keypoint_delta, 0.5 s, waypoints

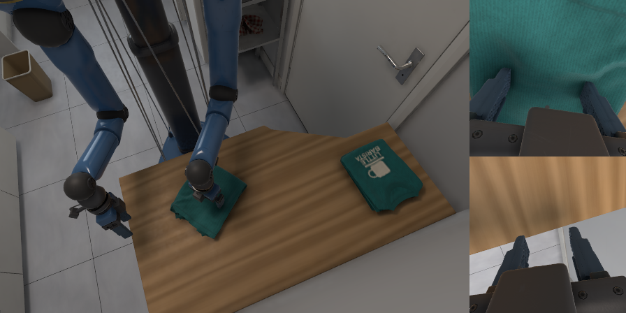R -386 896 190, 23 93 -27, 34 -34 -87, 55. L -134 964 306, 0 100 0, -85 0 53, 94. Base. Camera 987, -4 90 43, 100 4 0

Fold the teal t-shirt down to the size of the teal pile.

R500500500 L497501508504501513497501488 B500500500
